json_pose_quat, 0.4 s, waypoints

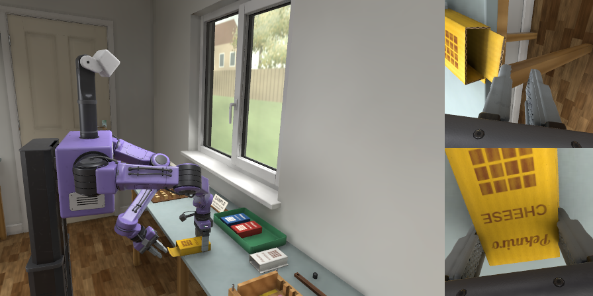R 490 -45 781, 0 0 -100, -4 100 0, 77. L 310 -51 773, 67 3 -74, -74 -3 -68, 20. Base. Camera 136 -1164 1486, 35 91 -22, 93 -35 4
{"right": {"position": [0.490, -0.045, 0.781], "rotation": [0.001, 0.019, -1.000, 0.002], "gripper": 0.077}, "left": {"position": [0.310, -0.051, 0.773], "rotation": [0.263, -0.674, 0.643, -0.250], "gripper": 0.020}, "base": [0.000, 0.000, 0.000]}

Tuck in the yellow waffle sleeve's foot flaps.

{"right": {"rotation": [0.000, 0.020, -1.000, 0.003], "gripper": 0.075}, "left": {"position": [0.310, -0.051, 0.771], "rotation": [0.284, -0.666, 0.637, -0.266]}, "base": [0.000, 0.000, -0.001]}
